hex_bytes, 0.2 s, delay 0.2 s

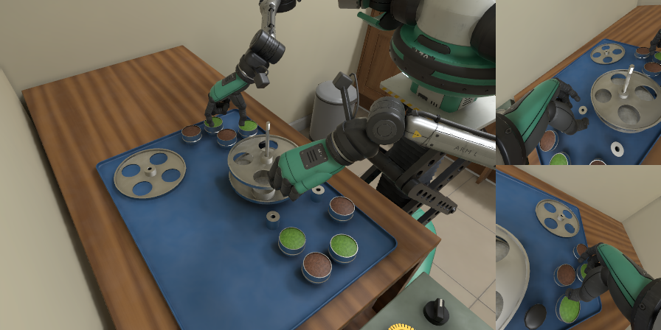R -61 515 699, 1 100 1, -100 1 -3, 42, tips 15 7 125, 15 86 125, 6 44 74, -10 40 66, -22 39 59. L 78 460 433, -7 94 32, 97 -2 25, 25, tips 15 -19 124, 15 -75 126, 7 -44 74, -10 -40 66, -21 -39 59. Camera 1410, -1 69 72, 100 1 0

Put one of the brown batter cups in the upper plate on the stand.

81B7F881A80480782B8E68008008008008008008008008008008008008008008005DA86688A7D76A992E8F3800800800800800800800800800800800800800800800
